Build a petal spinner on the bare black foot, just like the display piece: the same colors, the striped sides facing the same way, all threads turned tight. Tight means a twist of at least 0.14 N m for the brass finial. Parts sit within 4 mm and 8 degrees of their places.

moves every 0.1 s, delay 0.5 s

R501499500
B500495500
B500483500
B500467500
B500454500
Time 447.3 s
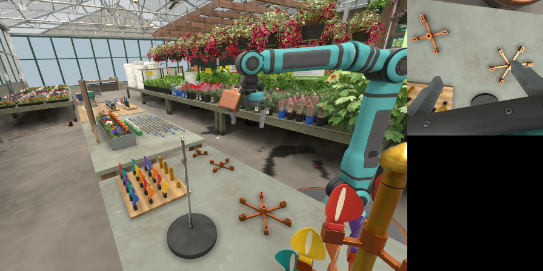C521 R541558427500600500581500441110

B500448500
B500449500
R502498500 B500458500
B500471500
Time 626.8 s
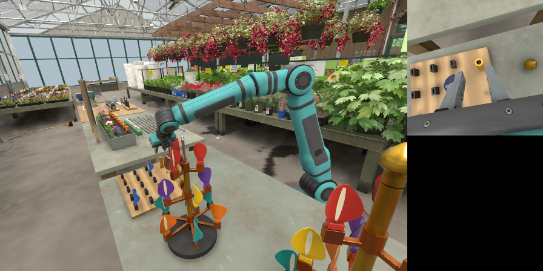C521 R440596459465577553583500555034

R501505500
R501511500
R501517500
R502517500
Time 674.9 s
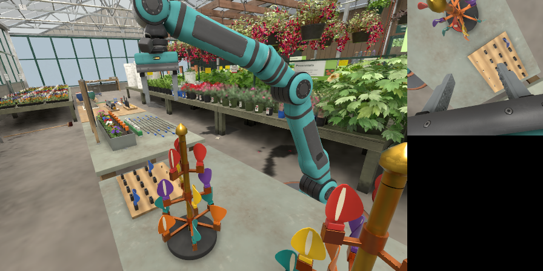C521 R469523385500600500402500480070

hold
hold
hold
hold
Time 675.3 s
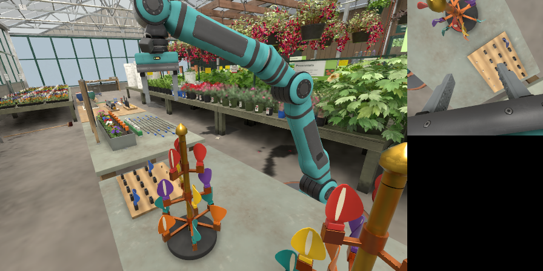C521 R469523385500600500402500480070

hold
hold
hold
hold
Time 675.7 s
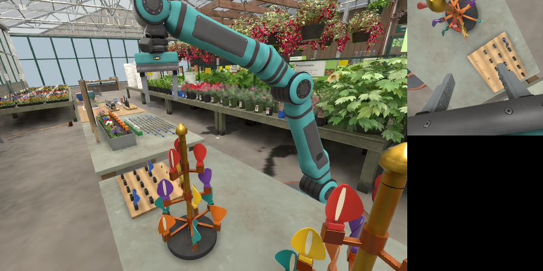C521 R469523385500600500402500480070

hold
hold
hold
hold
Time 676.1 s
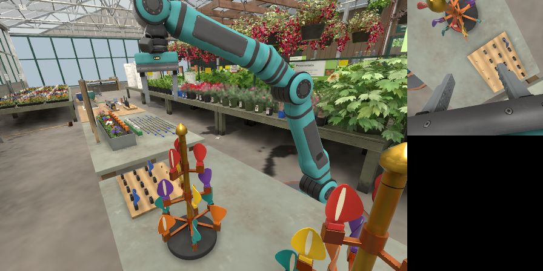C521 R469523385500600500402500480070

done
